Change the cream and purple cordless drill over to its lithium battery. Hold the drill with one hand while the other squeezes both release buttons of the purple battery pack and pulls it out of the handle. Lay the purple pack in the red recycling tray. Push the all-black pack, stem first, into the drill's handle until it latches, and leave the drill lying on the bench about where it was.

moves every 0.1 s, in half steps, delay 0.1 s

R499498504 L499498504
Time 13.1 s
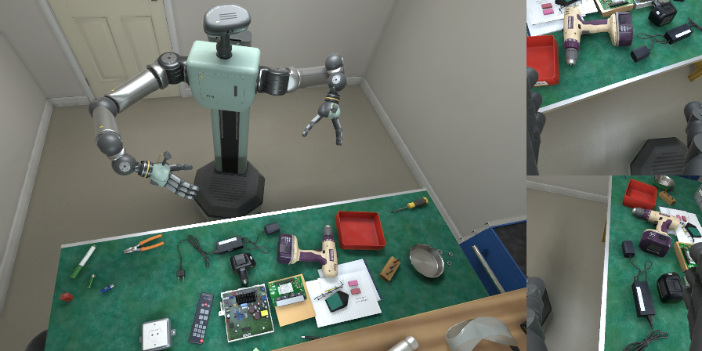C556 R451736401588548508524473407126t500425645i523574647m500574647r477574647e361714466 L582729454481569430403497523126t500576645i523426647m500426647r477426647e611725560

R499498502501500498500 L498492499499500502500
R498500499500502496500 L498484493496498505500e502488501
R499500497500506489500t500503500i500496500m500496500r500496500 L498468482491496512500t500496500i500504500m500504500r500504500e499480508
R500500496500508483500t500507500i500493500m500493500r500493500 L499452474489494517500t500492500i500508500m500508500r500508500e498472510
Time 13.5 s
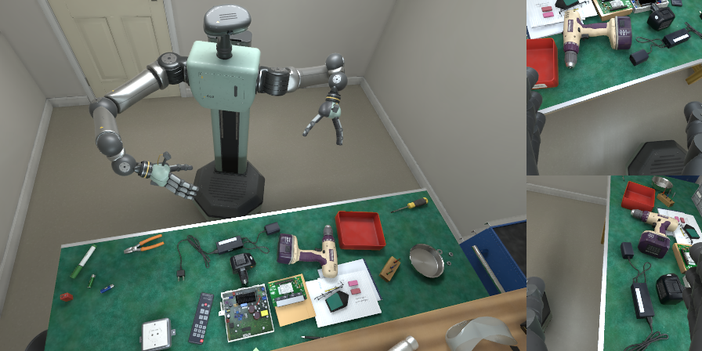C556 R451736401589544507521472406126t500425645i523573647m500573647r477573647e360717467 L582725451479566428403493522126t500575645i523427647m500427647r477427647e611723561

R500500494498508478500t500510500i500491500m500491500r500491500 L499436463487490523500t500490500i500510500m500510500r500510500e500466504
R501504492499510476500t500510500i500490500m500490500r500490500 L500428455483488528500t500490500i500510500m500510500r500510500e509478488
R502504490499512474500t500509500i500490500m500490500r500490500 L500422451480490529500t500491500i500510500m500510500r500510500
R504502489498514471500t500507499i500491499m500491499r500491499 L500420451480490531500t500492500i500510500m500510500r500510500
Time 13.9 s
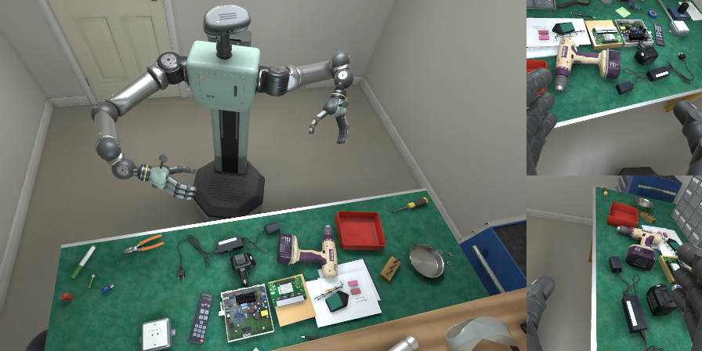C556 R452736398596528500509469405105t500437646i523560647m500560647r477560647e357728471 L582710441473553420404476516105t500563645i523440647m500440647r477440647e613718558

R504502489498512471500t500506499i500496499m500496499r500496499 L499422452481488531500t500494500i500511500m500511500r500511500
R503502493498512471500t500503500i500501500m500501500r500501500 L498422454482488530500t500494500i500511500m500511500r500511500
R504502491500512472500t500512502i500492501m500492501r500492501 L497420452480490529500t500493500i500511500m500511500r500511500
R502504490500512472500t500498500i500498500m500498500r500498500 L498420450480488531500t500492499i500509500m500509500r500509500e516498453
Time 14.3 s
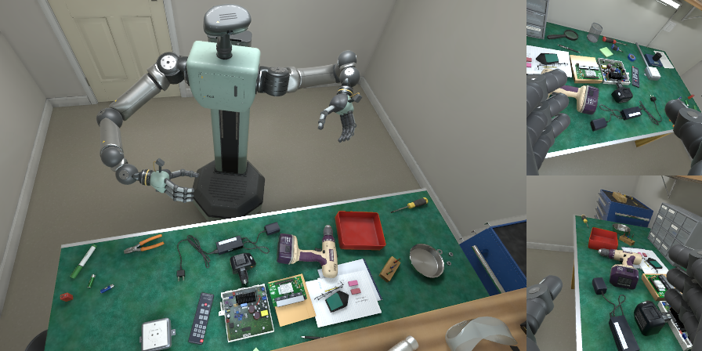C556 R453737395599507490493468405094t500443646i523555647m500555647r477555647e357742477 L582693430470535411411456513084t500556646i523453647m500453647r477453647e616717550

R504502491498512471500t500499499 L500422451480488531500t500491499i500505500m500505500r500505500e515502450
R504504491498514471500t500505499i500498500m500498500r500498500 L498422450480488531500t500491500i500503500m500503500r500503500
R504502489498512471500t500501499i500501500m500501500r500501500 L497420452481488531500t500498500i500501500m500501500r500501500
R504500491500512472500 L497420452482488530500t500487499i500509499m500509499r500509499
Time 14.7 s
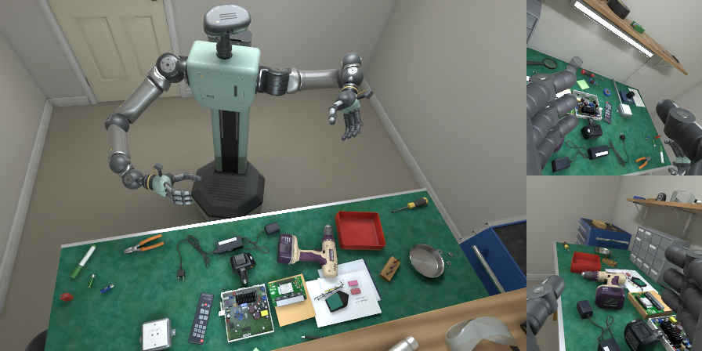C556 R454737392597486481478470407088t500446645i523552647m500552647r477552647e360754482 L582675418472516405423438513071t500548645i523458647m500458647r477458647e619716539

R504502491500512472500 L497420452480488529500t500500499i500501500m500501500r500501500
R505504491497512473500 L497424452480490529500t500498500
R504502491499512474500 L497436452481490531500t500494500i500501500m500501500r500501500
R504502491502512477500 L500456451483492532500t500498500i500498500m500498500r500498500
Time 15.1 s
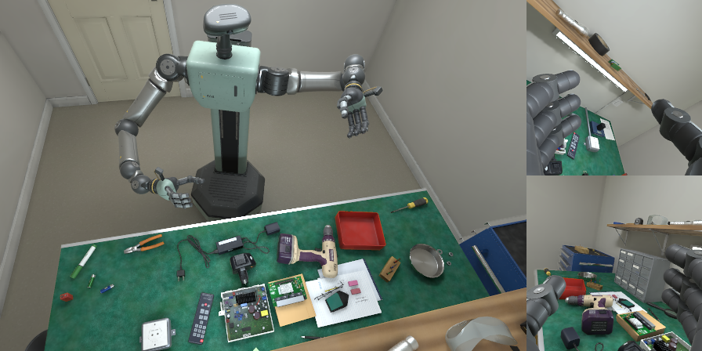C556 R455737389591467473464476410091t500445645i523553647m500553647r477553647e367766486 L582659406479497402438424516064t500543645i523461647m500461647r477461647e621712528

R505502493505512482500 L503482452485496533500
R504500495507512488500 L506508455489500534500i500498500m500498500r500498500
R504500495508512490500 L511528455491504535500
R504502495508510490500 L513538456489506534500
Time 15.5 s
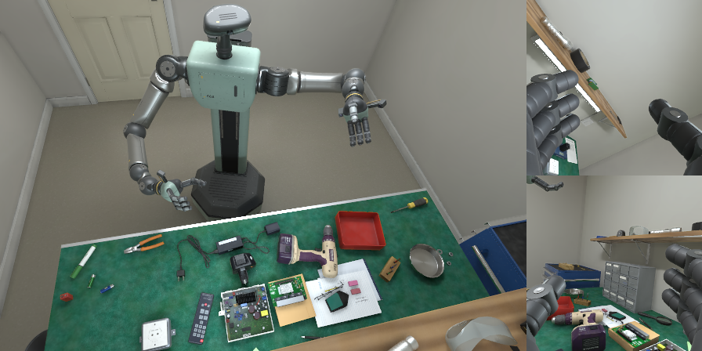C556 R456738387584460463454485412091t500445645i523553647m500553647r477553647e372773490 L583660395482484403459411522064t500542645i523460647m500460647r477460647e621712526

R504500495510510491500 L512546453491506535500
R504500495509510493500 L512548453491506535500
R502502494509512493500 L511546455491506535500
R504500495509512493500e513516511 L512546453491506535500
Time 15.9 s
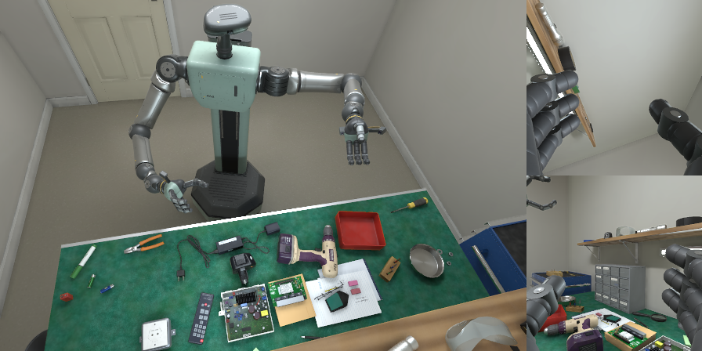C556 R457738385578458454447494416091t500445645i523553647m500553647r477553647e375777493 L587671384483473405486405529064t500542645i523460647m500460647r477460647e621712524

R504500495511510494500 L512546453491506535500
R502500494512510492500 L512544453491504535500
R502502494510512491500 L511544455491504535500
R504500495509510493500 L512546453491506535500
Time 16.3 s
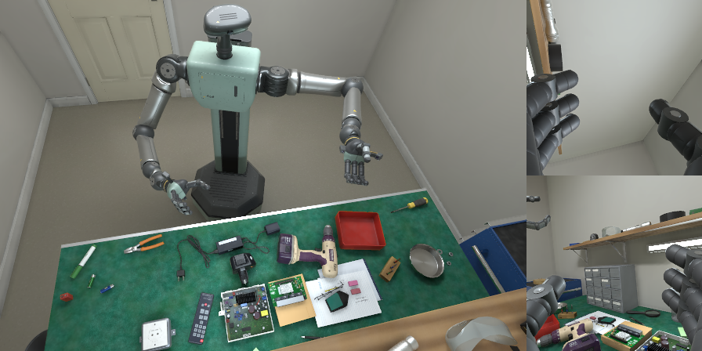C556 R458739383571458444440504420091t500445645i523553647m500553647r477553647e379781496 L590681373488464408513407535064t500542645i523460647m500460647r477460647e621712514

R504500495509510493500 L512544453491506535500
R504500495509512493500 L512544453493506534500
R503500497509512493500 L510546452493506536500
R501500496509510493500 L511544455491504535500
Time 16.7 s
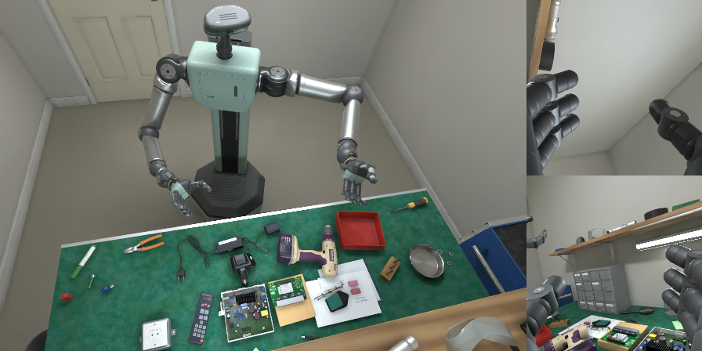C556 R459739381564459435434513426091t500445645i523553647m500553647r477553647e383785498 L593692362495456410539416539064t500542645i523460647m500460647r477460647e619713500

R504500495510510491500 L512544453491504535500
R504500495510510491500 L512542453493506536500
R503500497509510493500 L508542458493504536500e470518433
R501498498508508495500 L505544465495502535500e470514439
